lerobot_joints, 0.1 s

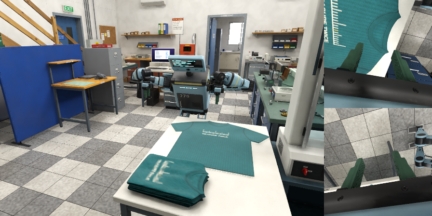R joints 147 63 -91 113 -72 104 -38, 446 -320 203, 0 0 -100, -100 1 0, 56. L joints 138 60 -80 113 107 -108 -34, 448 298 205, 1 0 -100, -100 0 -1, 56. Torso joints 320. Base. Camera 2093 423 696, -89 -32 -32, -34 94 -1
{"right_j1.pos": 146.7, "right_j2.pos": 62.8, "right_j3.pos": -90.6, "right_j4.pos": 112.6, "right_j5.pos": -71.7, "right_j6.pos": 104.3, "right_j7.pos": -37.6, "right_grip.pos": 51, "left_j1.pos": 138.4, "left_j2.pos": 59.9, "left_j3.pos": -80.3, "left_j4.pos": 113.0, "left_j5.pos": 106.6, "left_j6.pos": -107.5, "left_j7.pos": -33.7, "left_grip.pos": 51, "t1.pos": 319.6, "forward.pos": 0.0, "left.pos": 0.0, "turn_left.pos": 0.0}

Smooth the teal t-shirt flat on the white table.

{"right_j1.pos": 146.7, "right_j2.pos": 63.0, "right_j3.pos": -90.6, "right_j4.pos": 112.6, "right_j5.pos": -71.8, "right_j6.pos": 104.4, "right_j7.pos": -37.7, "right_grip.pos": 51, "left_j1.pos": 138.5, "left_j2.pos": 59.8, "left_j3.pos": -80.2, "left_j4.pos": 113.1, "left_j5.pos": 106.7, "left_j6.pos": -107.5, "left_j7.pos": -33.4, "left_grip.pos": 51, "t1.pos": 319.6, "forward.pos": 0.2, "left.pos": -3.0, "turn_left.pos": 0.6}
